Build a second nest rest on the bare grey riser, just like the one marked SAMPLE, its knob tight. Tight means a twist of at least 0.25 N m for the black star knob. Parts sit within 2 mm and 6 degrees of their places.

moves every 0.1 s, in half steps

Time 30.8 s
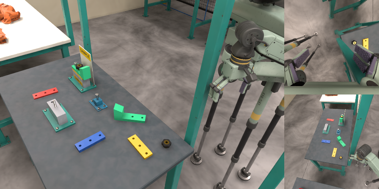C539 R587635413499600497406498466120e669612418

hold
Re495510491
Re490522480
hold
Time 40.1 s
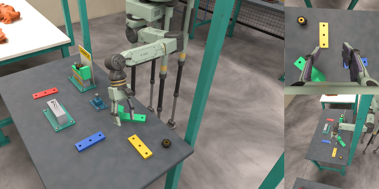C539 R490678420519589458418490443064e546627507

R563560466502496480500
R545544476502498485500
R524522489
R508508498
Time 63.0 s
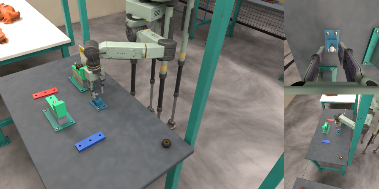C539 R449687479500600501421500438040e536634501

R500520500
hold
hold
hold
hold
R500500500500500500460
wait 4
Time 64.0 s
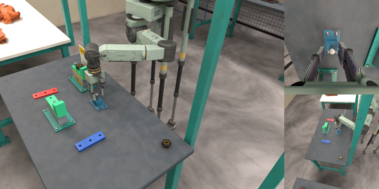C539 R449690479500600500421500438040e537636500

hold
hold
hold
hold
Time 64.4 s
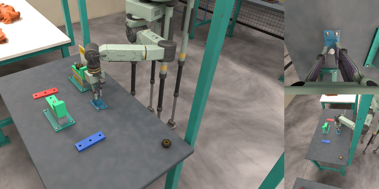C539 R449690479500600501421500438017e537636500

hold
hold
hold
hold
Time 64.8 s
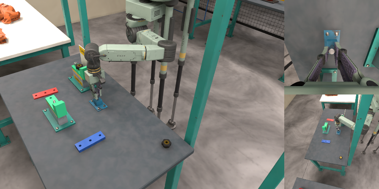C539 R449690479500600500421500438016e537636500

hold
hold
hold
R500470500
R498438501
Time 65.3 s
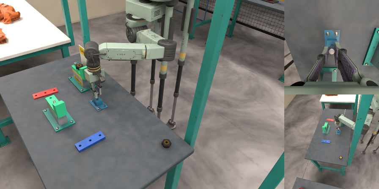C539 R449685479500600500421500438016e537634501

R489412497
R475406493e463460495
R445420483
R417446475
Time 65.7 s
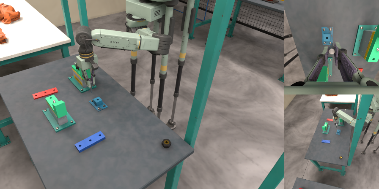C539 R440667477500600501421501438016e528626499

R401466470
R394478470
R392484468
R394492468
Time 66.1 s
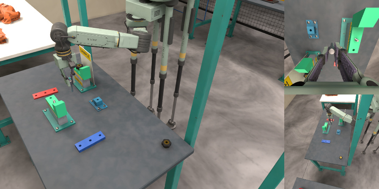C539 R418662470501600502421501438016e504622496

R394498468
R398502468
R417506475
R440508481
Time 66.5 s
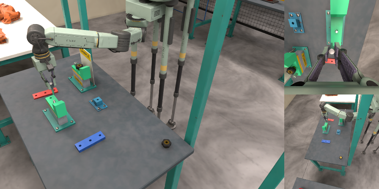C539 R398663464501600502421501438016e480622498

R469504489496500501500
R490502495
hold
hold
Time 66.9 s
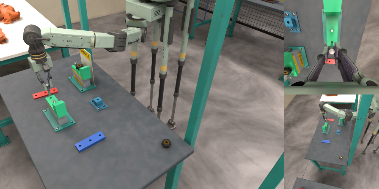C539 R395663463500600500421500439016e475622499

R500502500
R500504500
R499508498
R499510498502500499500
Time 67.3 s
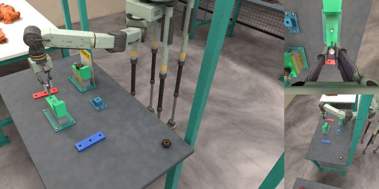C539 R395664463500600500421500438016e475623499

R499512498
R499512498
R500510500
R500510500
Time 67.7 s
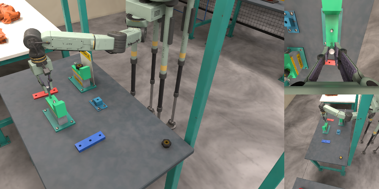C539 R395667462500600501421501439016e475624499

R500510500
R500510500
R500510500
R502510499
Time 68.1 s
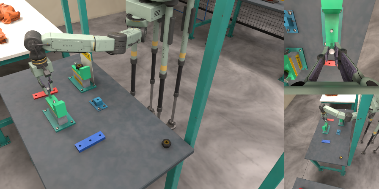C539 R395669463500600501421501439016e476625498

R502510499
R500510500
R500510500
R500512500
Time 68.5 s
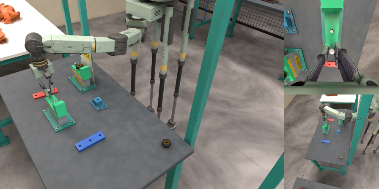C539 R395671463500600501421501439016e476626498

R500512500
R500510500
R500510500
R500510500
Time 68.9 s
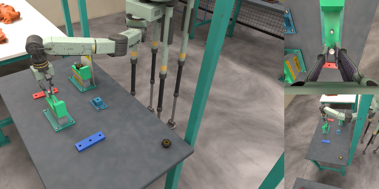C539 R395674463500600501421501438016e477627497

R500510500
R500510500
R500510500
R499512498
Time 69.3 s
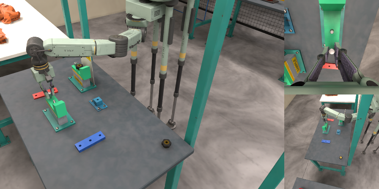C539 R395676463500600501421501439016e477629497

R499510498
R500510500
R500510500
hold
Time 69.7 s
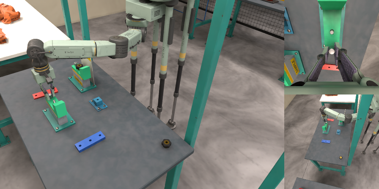C539 R395678463500600501421501439016e478630496

hold
R499502498500500500520
hold
R500502500
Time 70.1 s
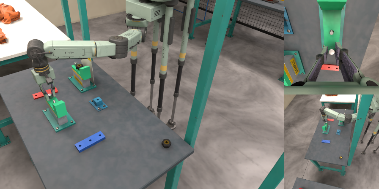C539 R395679462500600501421501439025e477630496

hold
hold
hold
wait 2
R500470500
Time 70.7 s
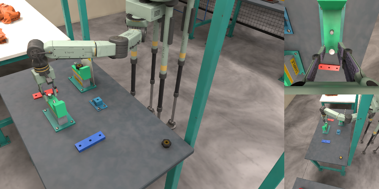C539 R395679463500600501421501439036e478630496

R503440497
R519426492492500502500
R539432484485500507530
R574448467473500515500e614474488
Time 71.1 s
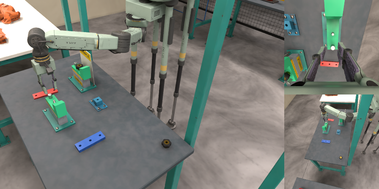C539 R399665461498600495421496439036e482622497

R604468456462500520500
R619486451464500517500
R621496450469500514500
R621504450473500508500
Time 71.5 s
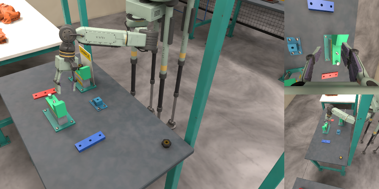C539 R424660451486594468423469444063e517620498

R623508452480500504500
R619510453487498498500
R623512452488498495500
R624514454491498492500
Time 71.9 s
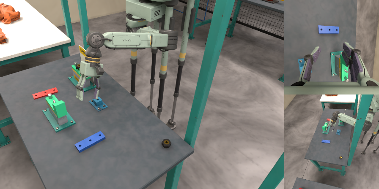C539 R451662440486589456424462448066e540623505

R622514454495496491500
R621518452496496489500
R619518453498498488500
R624522454501496489500
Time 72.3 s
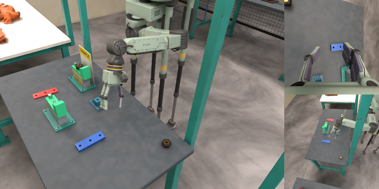C539 R478666430493588454422466447066e553625513

R622526454501496489500
R618530455505498490500
R616534456508498491500
R619542457512498492500
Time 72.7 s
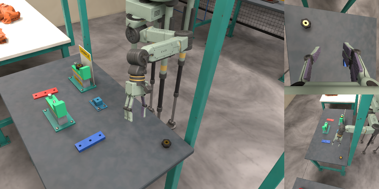C539 R504672421500590457421474445066e560629517

R617548458517498493500
R609550460522498495500
R598550464522498495500
R577542472518498497500
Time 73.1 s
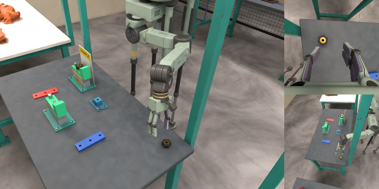C539 R529683412503596472421485441066e558635514

R550528480511500496500
R524514490505500496500
R506502498
hold
